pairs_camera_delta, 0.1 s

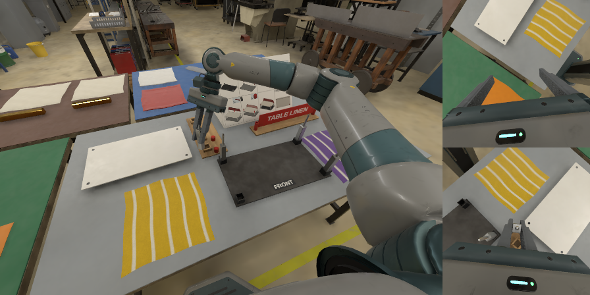R -83 -33 618, -25 89 38, -83 -40 38, 20. L -522 124 296, 15 44 89, 90 32 -31, 128. Base. Camera 555, 0 -70 -72

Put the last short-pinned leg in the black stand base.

R: position x=+35 y=+39 z=-39 rotation rx=-0.5 ry=-12.9 rz=-13.4 grip=-20 | L: position x=+0 y=+0 z=+0 | base forward=+0 left=+0 turn_left=+0.0
